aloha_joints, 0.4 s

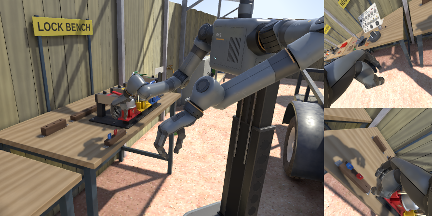R joints 17 22 -31 89 -11 -91 68, 569 -259 983, -14 -15 -98, 76 -65 -1, 34, tips 17 21 124, 26 72 125, 6 72 125, -15 73 121. L joints 63 88 -97 117 35 -29 70, 558 298 1071, 0 0 -100, -99 17 0, 24, tips 17 -27 124, 25 -67 125, 6 -67 125, -14 -67 121. Torso joints 863. Base. Camera 867 882 1437, -41 -85 -33, -91 42 3
[1.107, 1.538, -1.690, 2.038, 0.612, -0.512, 1.217, 0.25, 0.017, -0.027, 0.124, 0.025, -0.067, 0.125, 0.006, -0.067, 0.125, -0.014, -0.067, 0.121, 0.302, 0.380, -0.540, 1.554, -0.184, -1.590, 1.191, 0.36, 0.017, 0.021, 0.124, 0.026, 0.072, 0.125, 0.006, 0.072, 0.125, -0.015, 0.073, 0.121, 0.863, 0.000, 0.000, 0.000]

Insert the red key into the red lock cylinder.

[1.106, 1.538, -1.689, 2.040, 0.611, -0.513, 1.218, 0.25, 0.017, -0.027, 0.124, 0.026, -0.068, 0.125, 0.006, -0.067, 0.125, -0.015, -0.067, 0.121, 0.365, 0.302, -0.536, 1.386, -0.213, -1.499, 1.340, 0.35, 0.017, 0.021, 0.124, 0.026, 0.072, 0.125, 0.006, 0.072, 0.125, -0.015, 0.072, 0.122, 0.863, 0.000, 0.000, 0.000]
